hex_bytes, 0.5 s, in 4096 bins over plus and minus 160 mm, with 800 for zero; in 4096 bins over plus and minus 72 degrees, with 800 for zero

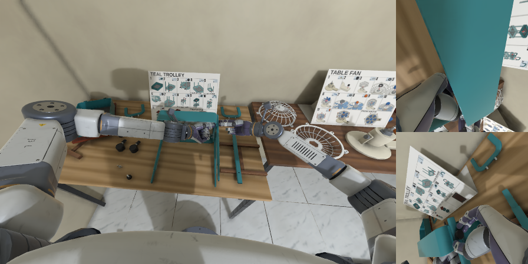R 114 456 447, -100 0 5, 4 66 75, 26, tips 15 27 124, 23 67 126, 6 67 125, -10 40 66, -22 39 58. L 69 462 435, 92 -3 40, 7 -97 -23, 0, tips 15 -39 124, 16 -53 126, 6 -44 65, -10 -42 57, -22 -41 52. Base. Head 5 49. Camera 617, 0 76 65, 100 0 0

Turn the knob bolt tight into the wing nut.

8087F780A7FE7FD389BBC80080080080080080080080080080080080080C7FC80F800800800800800800FFF800800800800800800800800800800800800800800800800800800800800
